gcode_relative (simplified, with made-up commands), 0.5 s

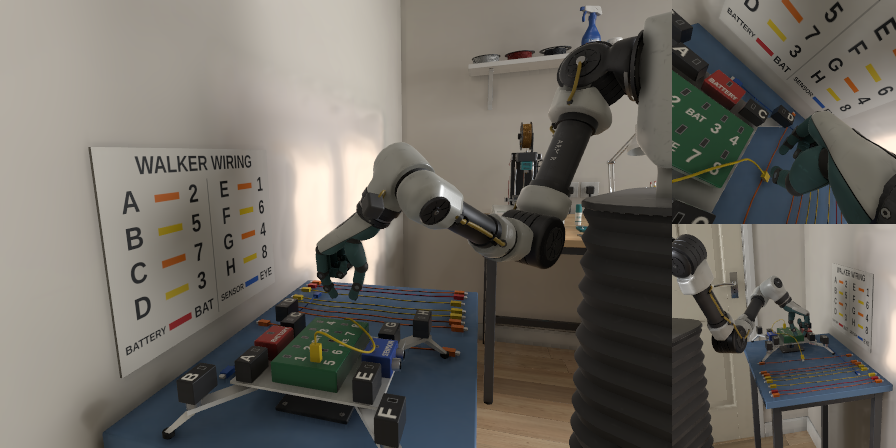R 497 -360 105, -10 -6 -99, 52 -85 0, 9, tips 15 30 124, 15 64 126, 6 44 74, -10 40 66, -22 39 59. Base. Camera 881 144 324, -59 -79 -16, -80 60 -4

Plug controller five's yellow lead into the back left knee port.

G91 G1 X-17.9 Y-9.4 Z-29.0 A-2.8 B4.4 C-0.6 S9.7
